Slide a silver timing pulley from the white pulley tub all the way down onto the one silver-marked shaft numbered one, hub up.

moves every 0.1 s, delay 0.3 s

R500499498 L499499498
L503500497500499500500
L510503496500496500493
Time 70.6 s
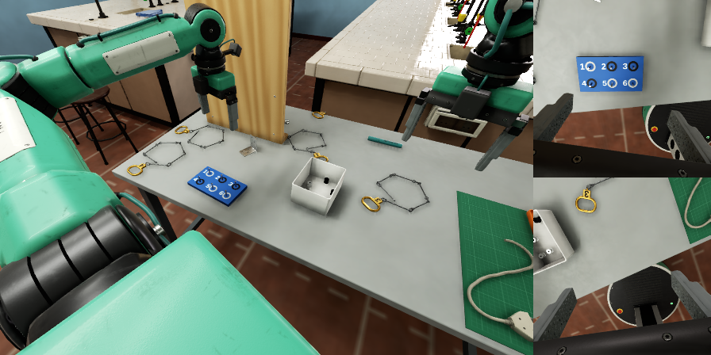C544 R576567336500600500573500432110e617522252 L466583393499600500572500431110e388547347

L520506494500492500500
L530510492500489500494
L538513491501487500500
L542515490500485499494
L544516490500484499500
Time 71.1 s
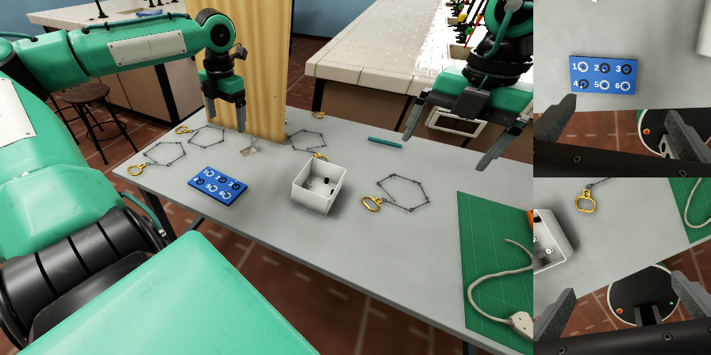C544 R576567336500600500573500432110e617522252 L473585392499600500578500438097e390537347

L545516490500484499493
L545515489500484499500
L545515490500484499494
L545515490500484499500
L544515490500484499494
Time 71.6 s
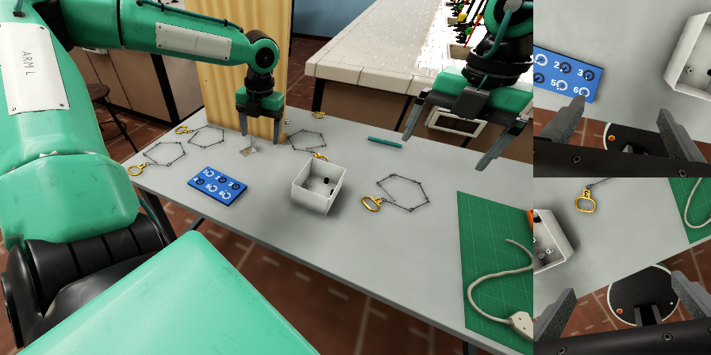C544 R576567336500600500573500432110e617522252 L497595387499600500593501462084e411516354

L545515490501484499500
L545515491501484499495e550499510
L544515490500484499500e545506510
L541514491500485499500e539514511
L533510493500488499500e530515510
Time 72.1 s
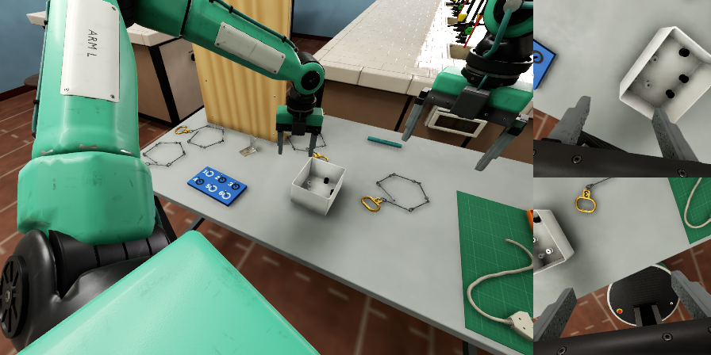C544 R575567336500600500573500432110e616522252 L521604382499600500600501491067e438507360

L522506496500492499500e522509505
L511503497501495499500e514504502
L504500498501498500497
L501498498500500500497
hold
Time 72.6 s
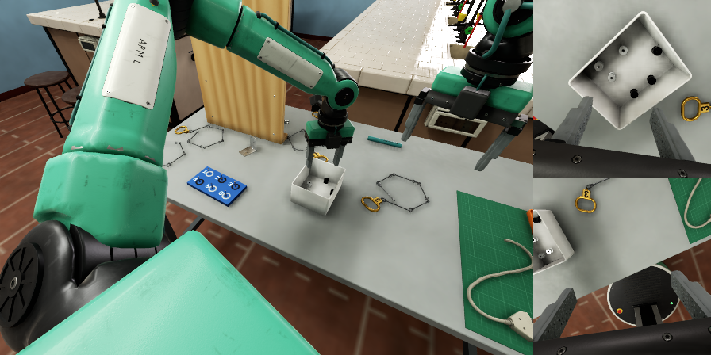C544 R575567336500600500573500432110e616522252 L538611379499600499599501513067e457511364

hold
hold
L500499499
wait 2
L499498498
hold
L500498498
hold
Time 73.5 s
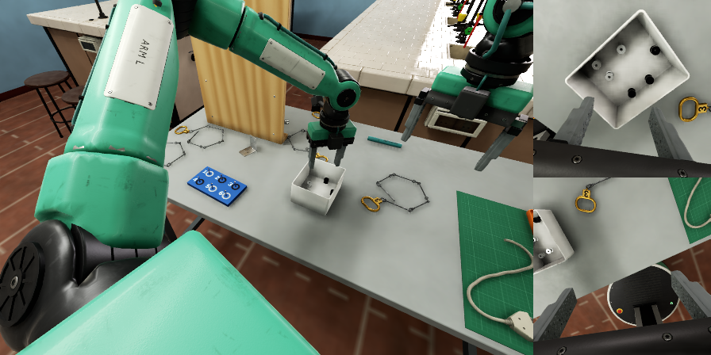C544 R575567336500600500573500432110e616522252 L539611379499600499599501514064e458512364

hold
L497504499500497500493
L494510499500494500473
L491517499500490500500
L489524499500487500487
L489528498501489500500
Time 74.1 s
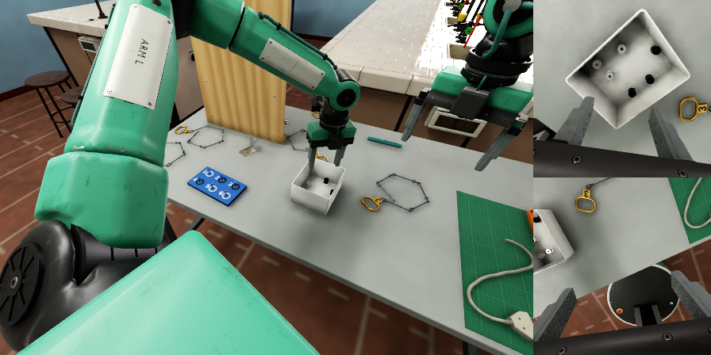C544 R575567336500600500573500432110e616522253 L539611379499600499599501516063e458512364

L491530497501492500500
L494531496
L496531496500499500500
L498524496
L499516497
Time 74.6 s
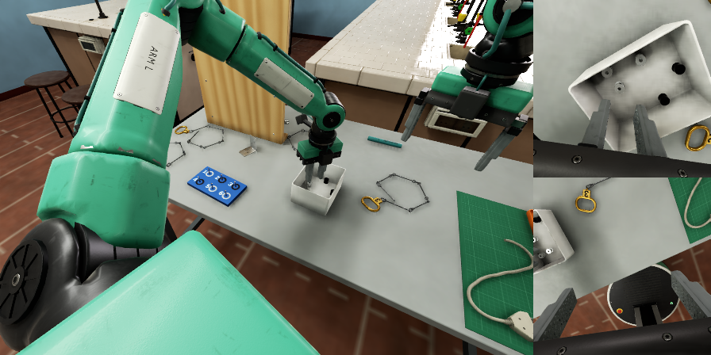C544 R575567336500600500573500432110e616522252 L534625378499600500594501534028e459516366

L500507498
L499502498
hold
hold
L501501499
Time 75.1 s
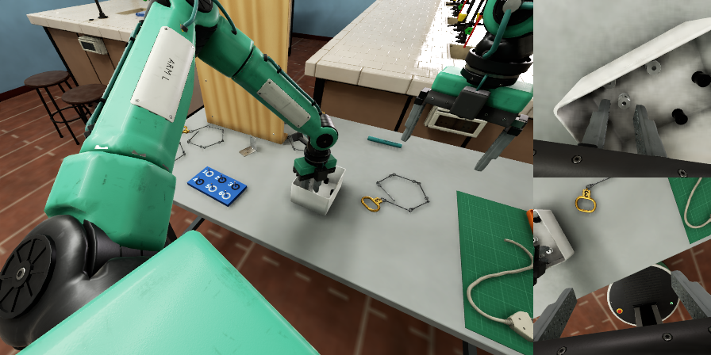C544 R575567336500600500573500432110e616522252 L533637377499600500594501535028e463521368

L501505499
L501509499
L501511499
L500510499
L499507498
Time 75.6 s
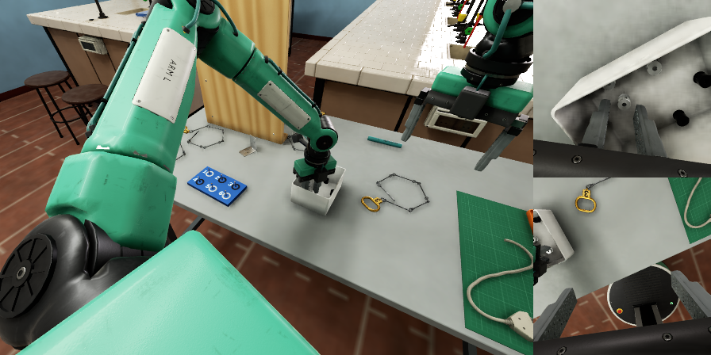C544 R575567336500600500573500432110e616522253 L533638377499600500594501535028e464521368

L500503498
hold
hold
L500499499500500500472
hold
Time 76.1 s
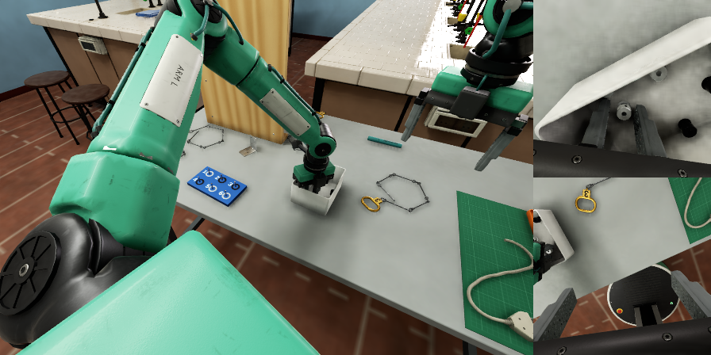C544 R575567336500600500573500432110e616522252 L533643377499600500594501535028e466524369

hold
hold
hold
hold
L500491499
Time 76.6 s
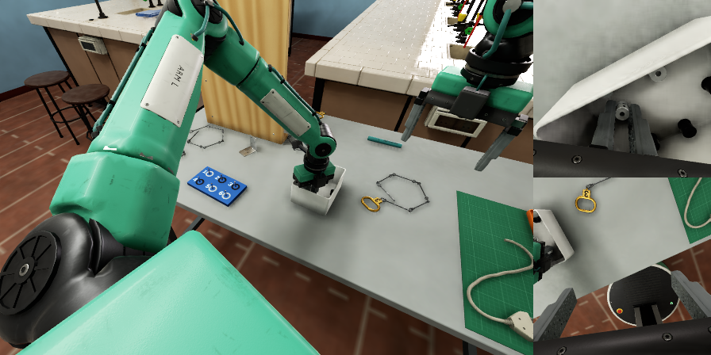C544 R575567336500600500573500432110e616522252 L533643377499600500594501535015e466524369

L500482499
L500469499
L500458499
L500451500
L496452501
L482464505
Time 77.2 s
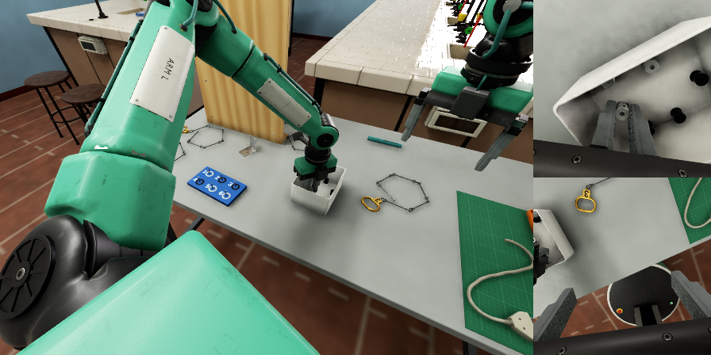C544 R575567336500600500573500432110e616522252 L533634377500600500594500535015e463520368

L466477510
L456491513
L453499514
L452502514
L452503514
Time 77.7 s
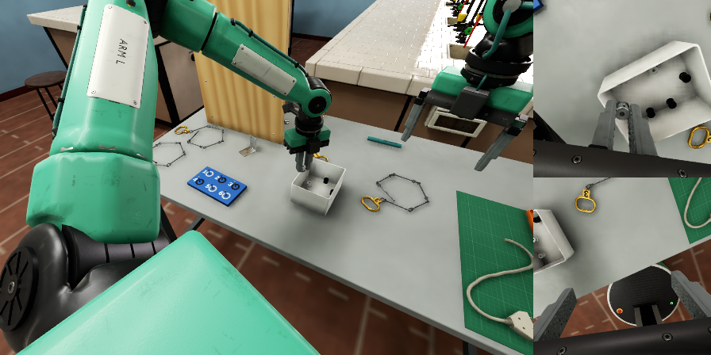C544 R575567336500600500573500432110e616522253 L523615381500600500594500535015e447512364

L452503513
L452503513
L451502514
L451502515
L452502515
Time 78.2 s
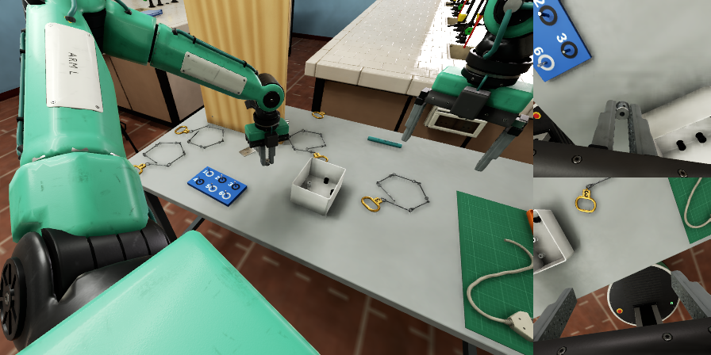C544 R576567336500600500573500432110e617522252 L496617389500600499594500535015e421518360

L452502515
L454503514e469524484
L456503513e478508484
L455504513e485495485
L456506512e492487488
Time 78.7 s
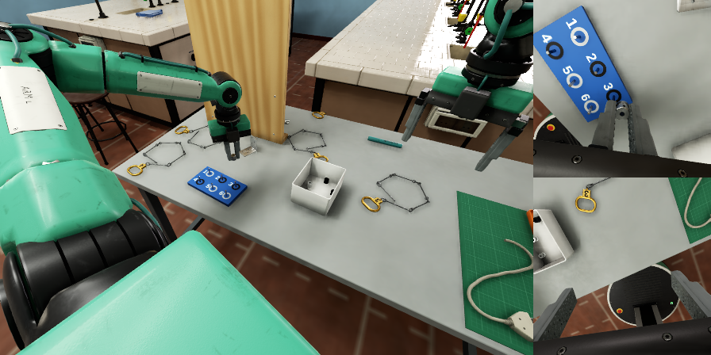C544 R576567336500600500573500432110e617522252 L470619398501600499594500535015e397533351

L465515509
L478523506
L490524502
L497519500
L500510498
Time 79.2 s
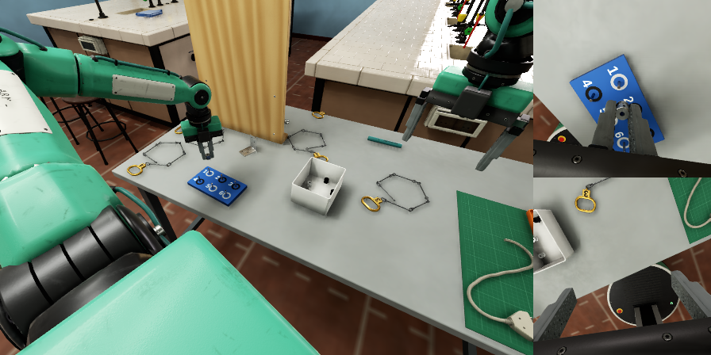C544 R576567336500600500573500432110e617522253 L449625404500600499594500535015e389532344

L500503498
hold
hold
L501501499
L502504499
L502504499
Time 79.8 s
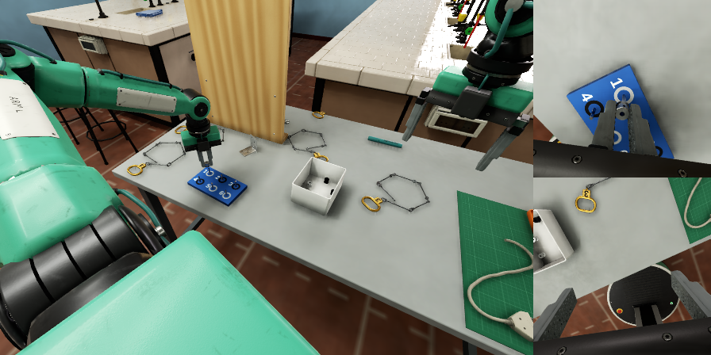C544 R576567336500600500573500432110e617522252 L448632405499600499594501535015e389537345

L501502499
hold
L499499498
hold
hold
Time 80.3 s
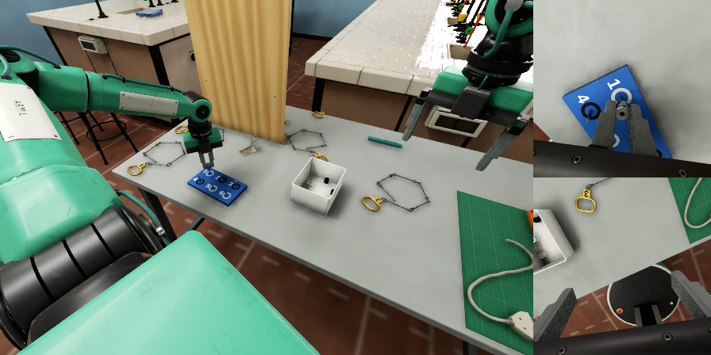C544 R576567336500600500573500432110e617522252 L449634405500600499594501535015e389539346

hold
L500500499
L500501499
L500502498
L500503498
hold
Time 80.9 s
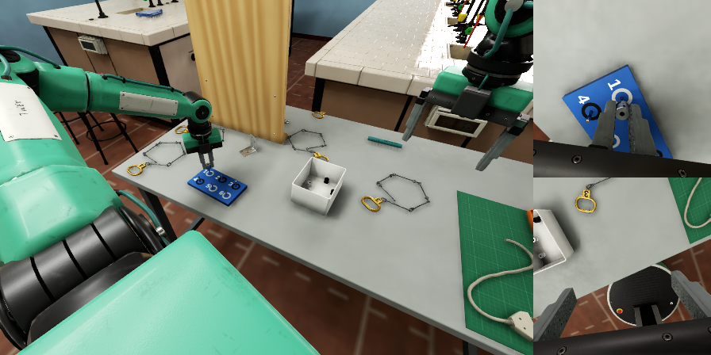C544 R576567336500600500573500432110e617522252 L448634405500600499594501535015e389539346

hold
hold
L499503497
hold
R500499499
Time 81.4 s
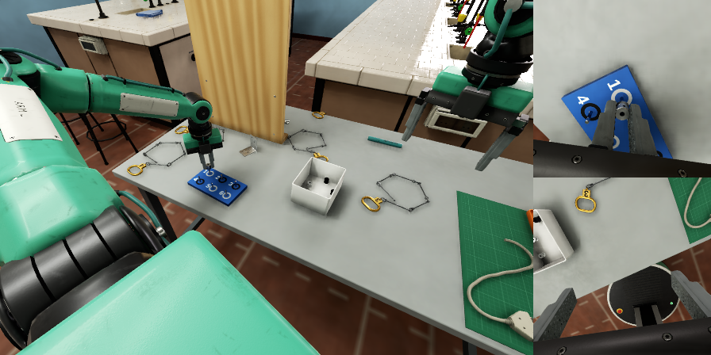C543 R576567336500600500573500432110e617522253 L448635405499600500594501535015e389540346

hold
hold
L499503496
L499503495
hold
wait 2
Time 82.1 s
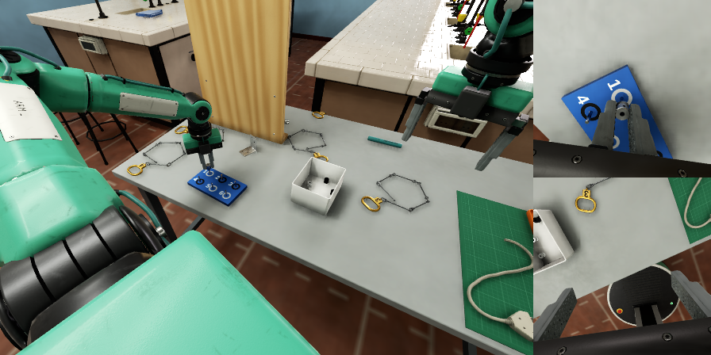C544 R576567336500600500573500432110e617522253 L448635405499600500594501535015e389539346

hold
L500503498
L500507498
L500509498
L500509498
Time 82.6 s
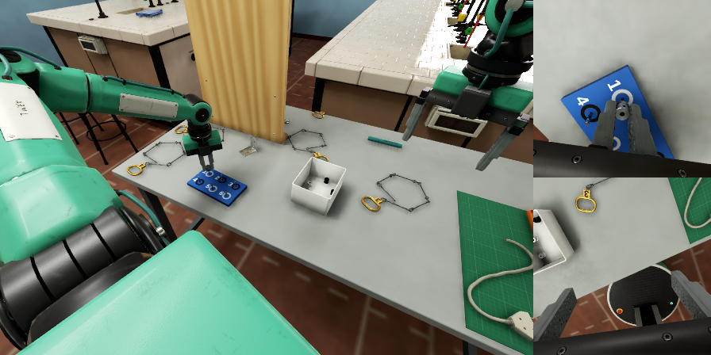C544 R576567336500600500573500432110e617522252 L448636404499600500594501535015e389539346

L500507499
L500504499
hold
hold
hold
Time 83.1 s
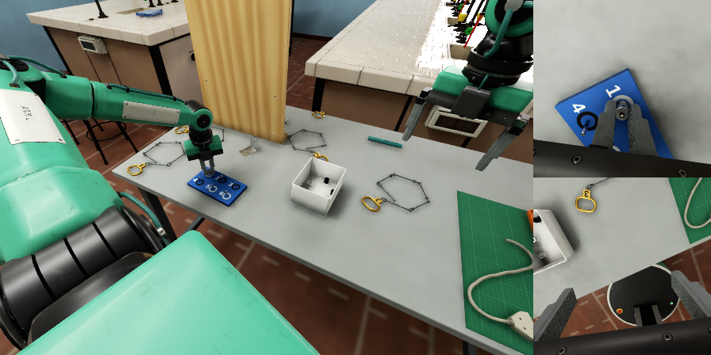C544 R576567336500600500573500432110e617522252 L448641404499600499594501535015e389543347

L500500499500500500519
hold
hold
hold
L500494498
L500487498
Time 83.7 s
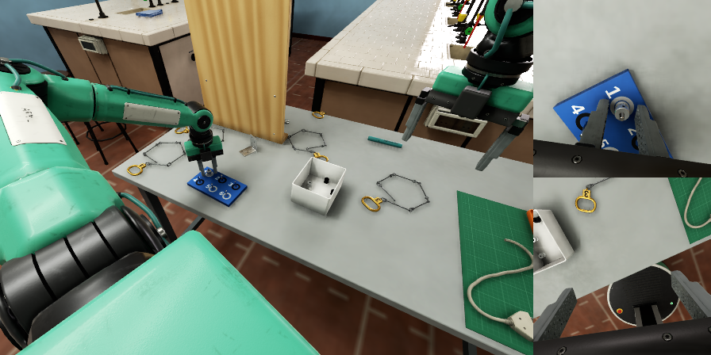C544 R576567336500600500573500432110e617522253 L448641404499600499594501535034e388544347

L500476499501500500513
L500463499
L500456499500500500526
L500454499
L499461499500500500512e501479493
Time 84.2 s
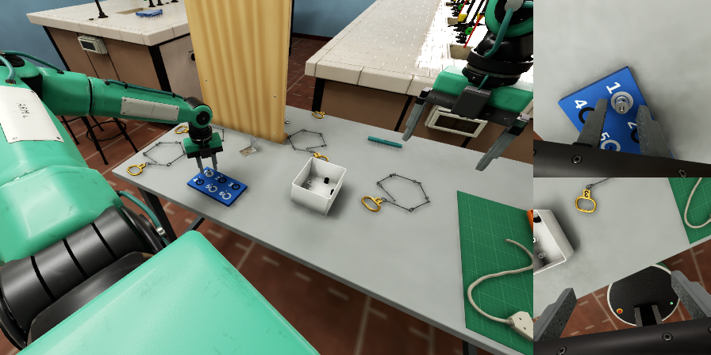C544 R576567336500600500573500432110e617522252 L448636404499600500594501535044e389539346

L499472499e502486496
L500484498
L500493499
hold
hold
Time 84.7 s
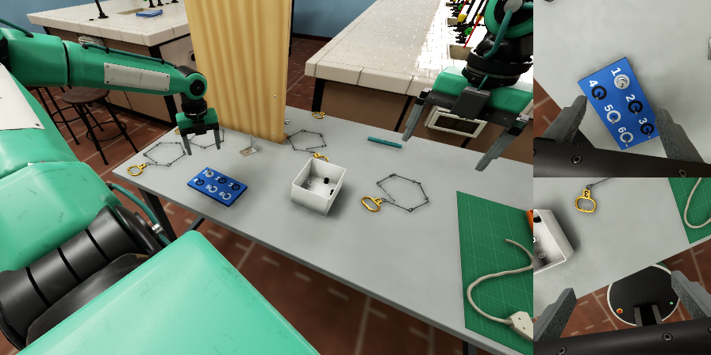C544 R576567336500600500573500432110e617522253 L448615404499600500594501535080e389526341

L500499498
hold
hold
hold
hold
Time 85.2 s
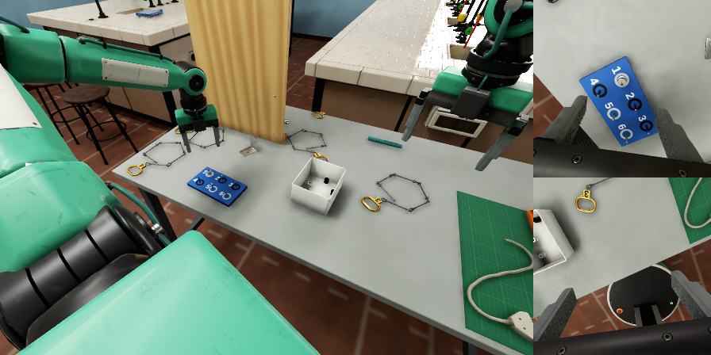C544 R576567336500600500573500432110e617522252 L448614404499600500594501535080e389525341

hold
hold
hold
hold
hold
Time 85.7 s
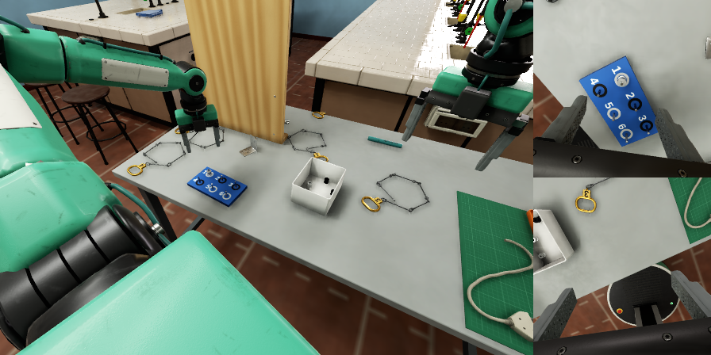C544 R576567336500600500573500432110e617522252 L448614404499600500594501535080e389525341

done
